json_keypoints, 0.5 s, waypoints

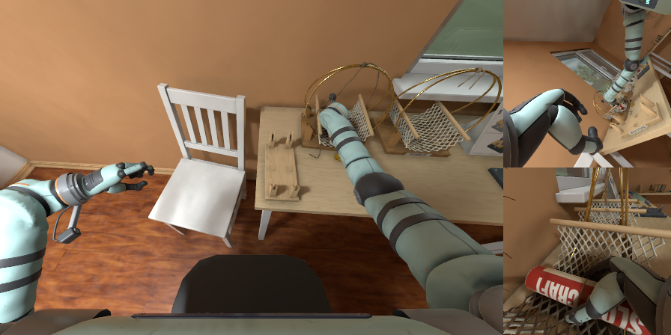R 706 -356 819, 69 6 -72, -13 -97 -20, 62, tips 12 -1 105, 18 76 106, 4 72 105. L 334 236 999, 39 -59 -70, -29 64 -71, 15, tips 14 -20 91, 14 -59 92, 5 -36 62. Base. Head 0 50. Camera 130 2 1358, 54 0 -84, 0 -100 0
{"right": {"points": [623.6, -363.3, 905.4, 711.6, -316.3, 827.1, 700.8, -396.1, 810.2], "thumb": [12.2, -0.6, 104.7], "index": [18.3, 76.3, 105.6], "middle": [4.1, 72.2, 104.6]}, "left": {"points": [286.2, 307.3, 1082.8, 328.4, 247.3, 986.3, 338.7, 224.8, 1011.2], "thumb": [13.9, -19.9, 90.5], "index": [14.0, -58.9, 91.6], "middle": [5.2, -36.4, 62.4]}, "base": [0.0, 0.0, 0.000], "head": [0.000, 0.873]}

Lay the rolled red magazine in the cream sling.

{"right": {"points": [617.9, -365.7, 915.0, 706.4, -314.5, 837.5, 694.3, -402.4, 818.7], "thumb": [12.9, 0.6, 104.7], "index": [18.2, 77.5, 105.5], "middle": [2.3, 90.2, 103.5]}, "left": {"points": [287.1, 306.8, 1082.7, 329.3, 246.8, 986.2, 339.5, 224.3, 1011.0], "thumb": [14.1, -19.6, 89.9], "index": [13.8, -58.8, 91.7], "middle": [5.3, -36.4, 62.5]}, "base": [-0.1, 0.0, 0.000]}
